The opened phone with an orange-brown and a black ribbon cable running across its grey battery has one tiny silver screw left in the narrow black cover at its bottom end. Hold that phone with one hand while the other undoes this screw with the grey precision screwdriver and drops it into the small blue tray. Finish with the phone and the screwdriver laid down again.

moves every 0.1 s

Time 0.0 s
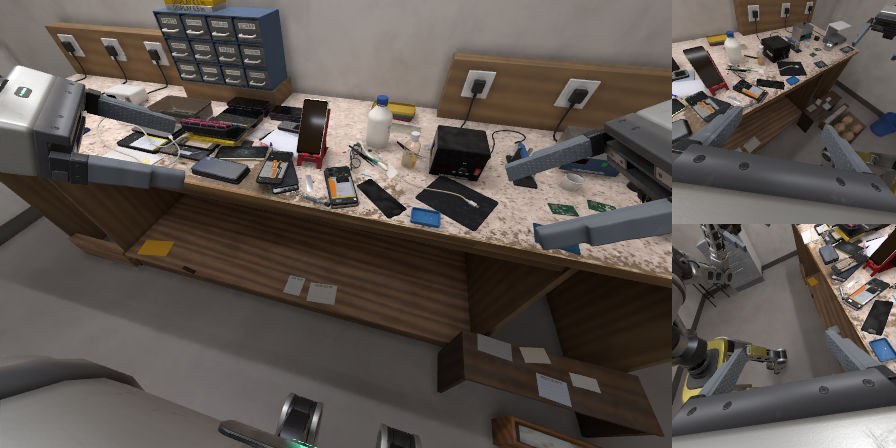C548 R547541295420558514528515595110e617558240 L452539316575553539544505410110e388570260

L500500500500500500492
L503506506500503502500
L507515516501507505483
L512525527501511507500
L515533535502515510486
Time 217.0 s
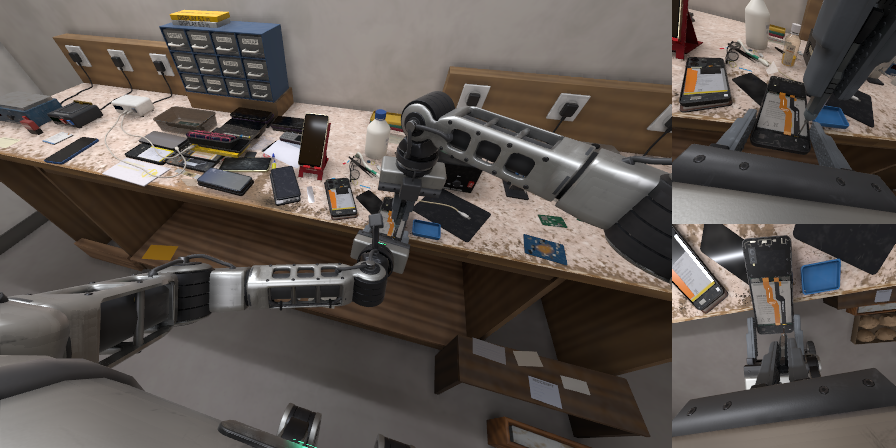C548 R535599343499600500595501469012e580543286 L533617350534537586593500463074e443587294

R500500500500559499500
R500500500500559499500
R500500500500558500500
R500500500500558500500
R500500500500559500500
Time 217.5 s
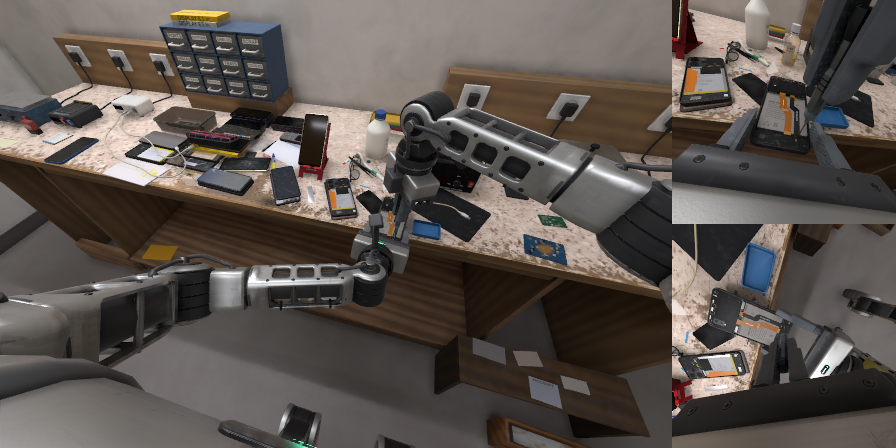C548 R535599343500600500516500401012e579545286 L533617350534537586593500463074e443587294

R499500500500559500500
R500500500500554500500e498507499
R500500500500534500500
hold
hold
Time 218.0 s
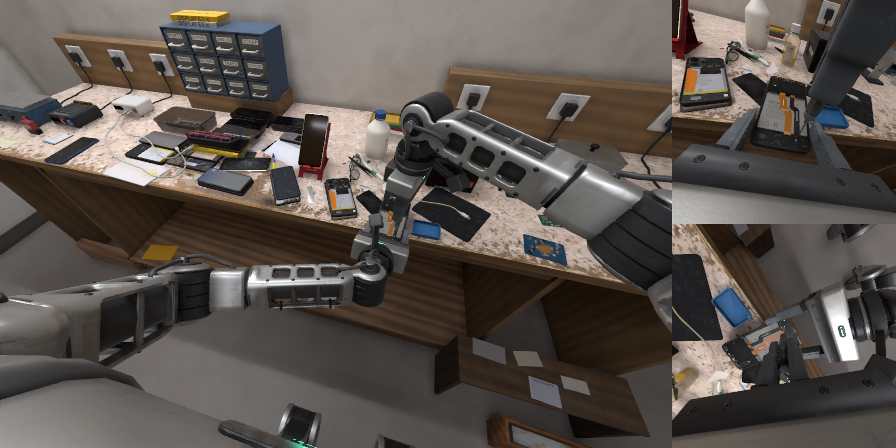C548 R535599343500600500445500417012e578547286 L533617350534537586593500463074e443587294

hold
R500500500500500500500
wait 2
R500501499
R500503499
R500504500
R500504500500496500500
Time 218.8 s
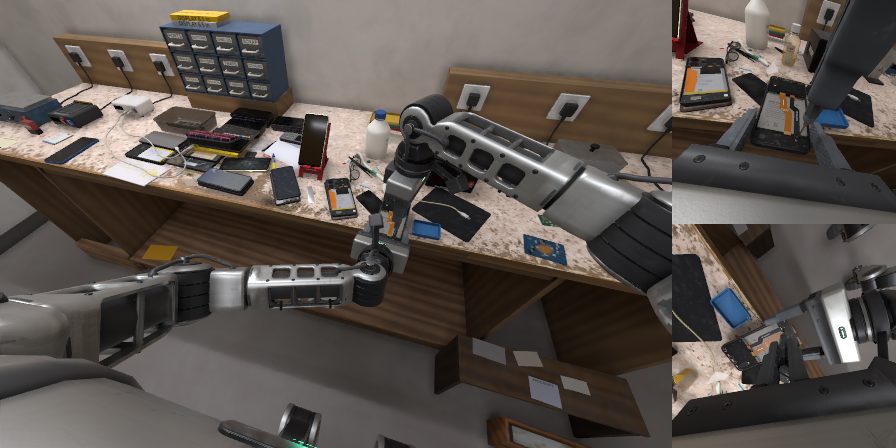C548 R535600343500600500445500417012e579547286 L533617350534537586593500463074e443587294

R500502499500476500500
R500501499500454500500
R500501500500444500500
R500501500500442500500
R500501500500442500500
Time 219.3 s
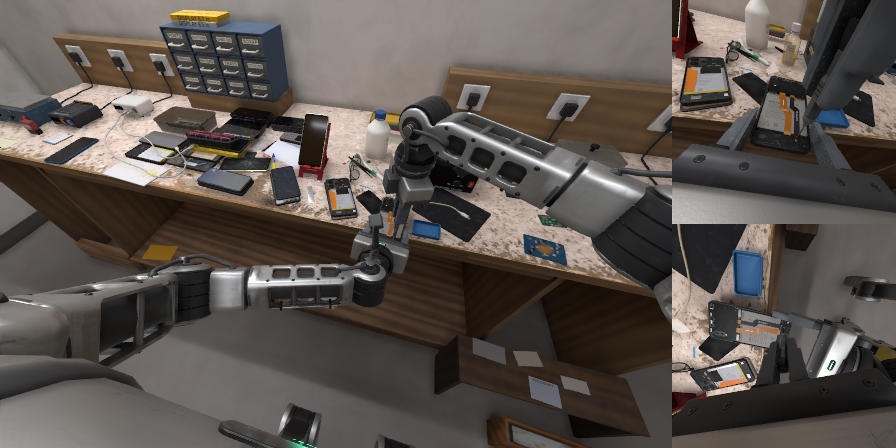C548 R535600343500600500520500402012e579545286 L533618350534537586593500464074e443587293

R500501500500442500500
R500501500500442500500
R501501499500441500500
R501501499500441501500
R500501500500442501500
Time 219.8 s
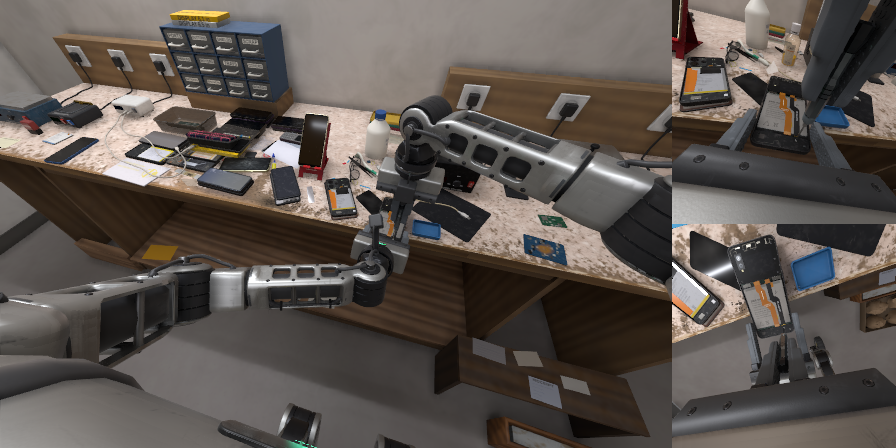C548 R535600343500600500596500474012e580543286 L533618350534537586593500463074e443587294

R500501500500442500500
R500501500501442500500
R500501500501442500500
R501501500500441500500
R500501500500441500500
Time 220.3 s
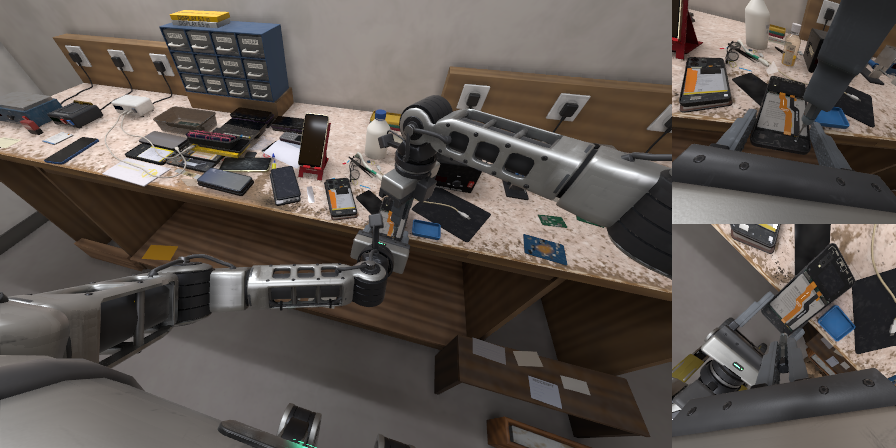C548 R535600343500600500568500574012e580541287 L533617350534537586593500464074e443587294

R500501500500442500500
R500501500500442500500
R500501500500442500500
R500501500500441501500
R500501500500441501500
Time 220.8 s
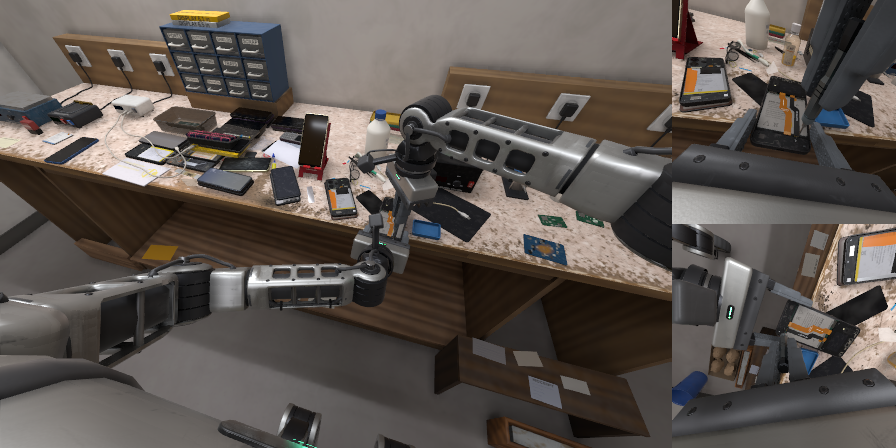C548 R535600343500600500465500594012e580539287 L533617350534537586593500463074e443587294

R500501500500442500500
R500501500500442500500
R500501500500442500500
R500501500500442500500
R500501500500441500500
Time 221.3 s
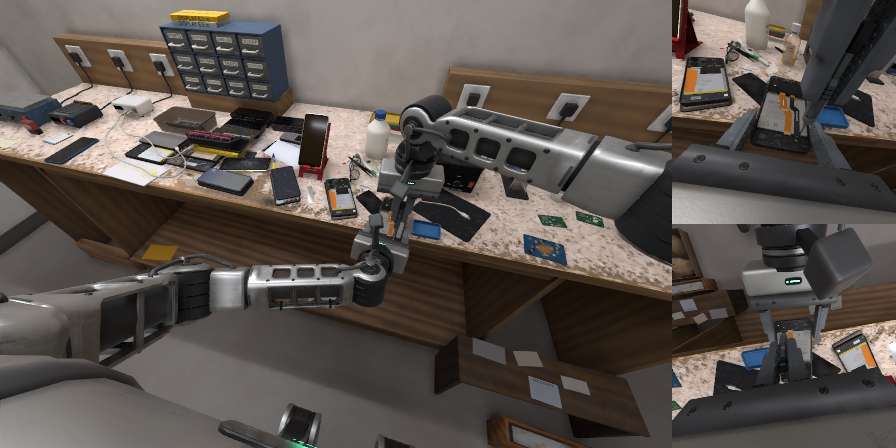C548 R535600343500600500401500512012e580538287 L533617350534537586593500463074e443587294

R500501500500445500500
R500498500500466500500
R500496500500492500500
R500496500500522500500
R500497500500546501500
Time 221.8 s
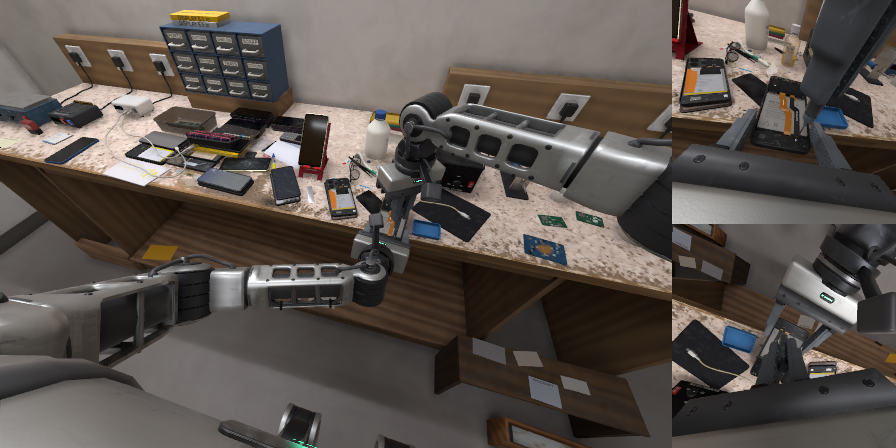C548 R535599343500600500403500475012e580537287 L533617350534537586593500463074e443587294

R500499500500557500500
R500500500500558500500
R500500500500558500500
R500500500500558500500
R500500500500558500500
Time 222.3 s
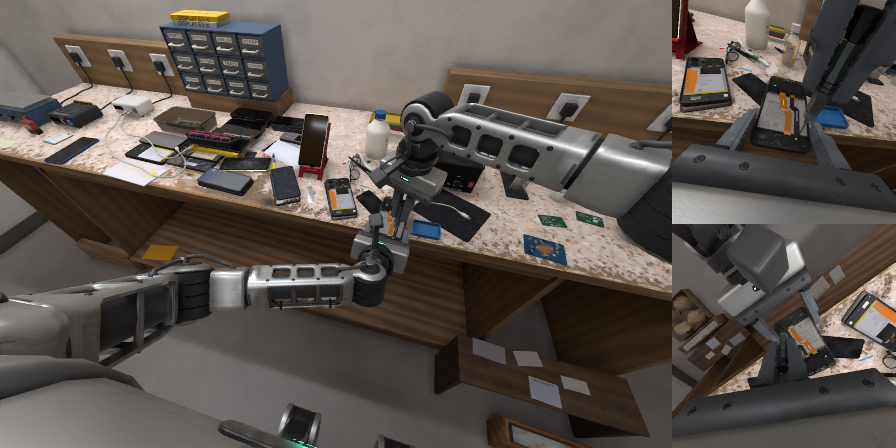C548 R535599343500600500432500573012e580538287 L533617350534537586593500463074e443587294

R500500500500558500500
R500500499500559500500
R500500499500559500500e500507499
R500499500500558500500
R500500500500558500500
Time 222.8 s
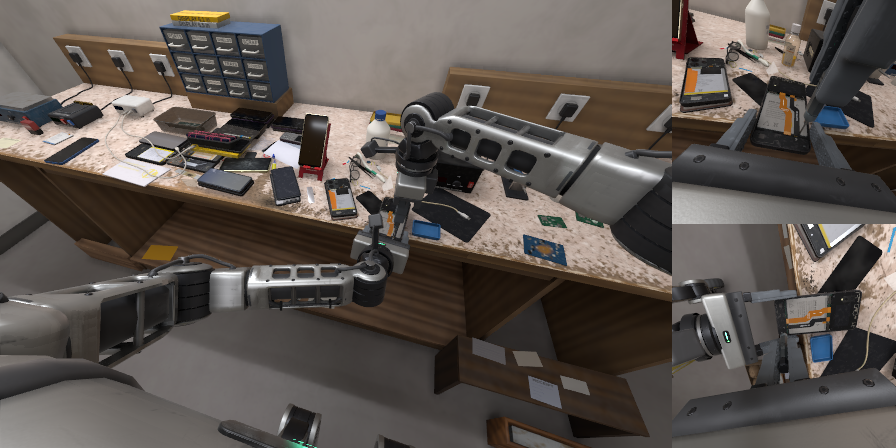C548 R535599343500600500534500594012e580541287 L533618350534537586593500464074e443587293

R500500500500558500500
R500500500500558500500
R500500500499559500500
R500500500499559500500
R499500500500558500500
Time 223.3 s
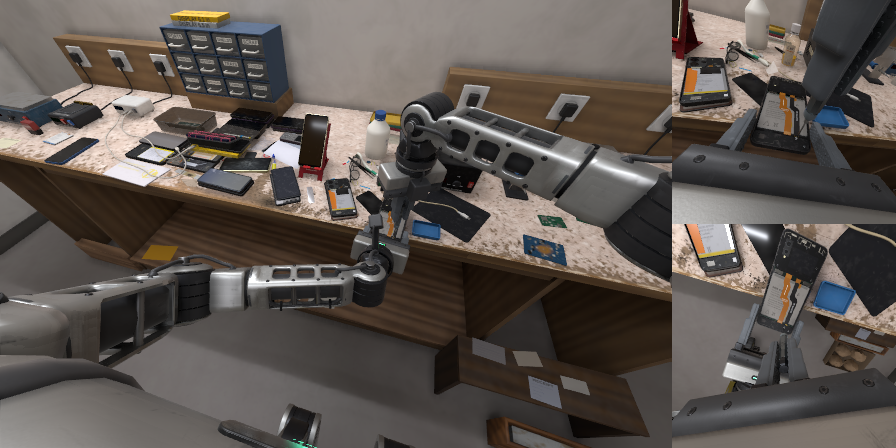C548 R535599343499600500599501512012e580542287 L533618350534537586593500463074e443587293

R500500499500558500500
R500500500500559500500
R500499500500559500500
R500500500499558499500
R500500500499558500500
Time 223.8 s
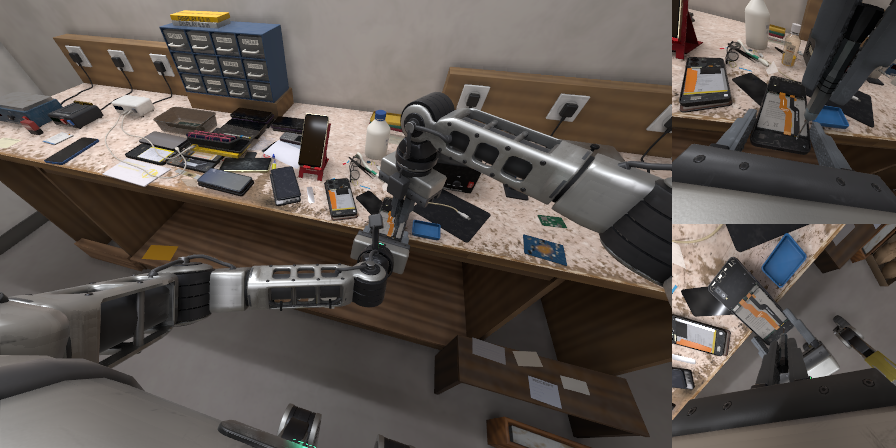C548 R535599343500600500556500417012e579544286 L533618350534537586593500463074e443587293

R499500500500558500500
R500500500500558500500
R500500500500559500500
R500500500500555500500
R500500500499534500500
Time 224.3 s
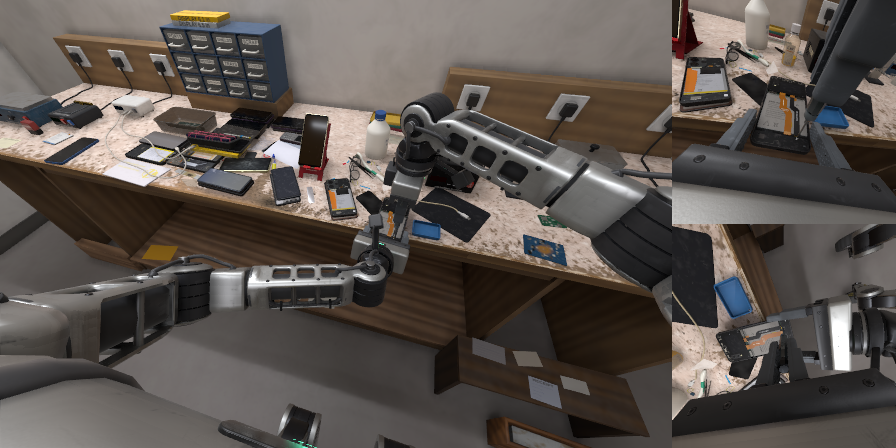C548 R535599343500600500454500411012e579546286 L533618350534537586593500463074e443587293

hold
R500500500500502500500
hold
hold
R500495500
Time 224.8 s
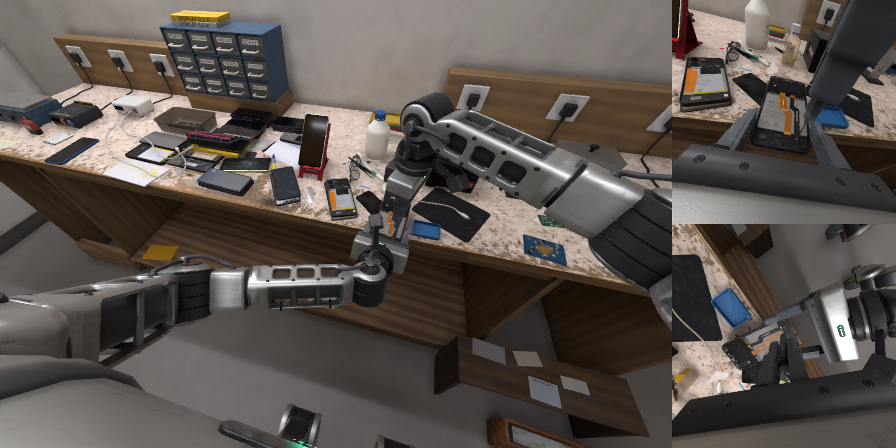C548 R535599343499600500444499417012e579547286 L533618350534537586593500463074e443587293

R502490501
R511488505
R522491510
R531495514
R535498516
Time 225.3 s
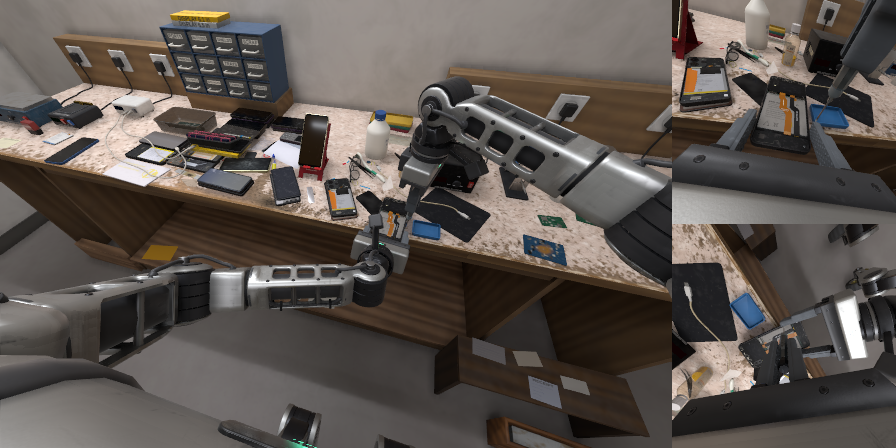C548 R543595347499600500444499417012e581544286 L533618350534537586593500463074e443587293

R535500516
R534502516
R529507514
R522512510
R512517505
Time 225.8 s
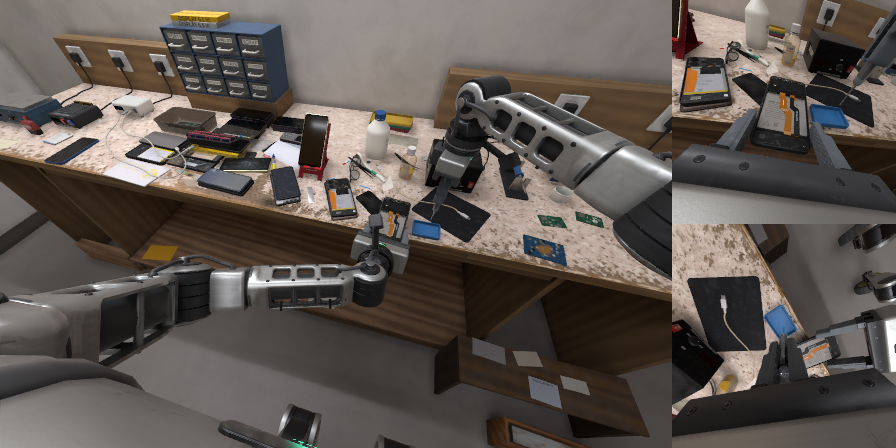C548 R560598355499600499445499417012e581542286 L533618350534537586593500463074e443587293

R504519502
R500516501
R499513500
R500510500
R500507500
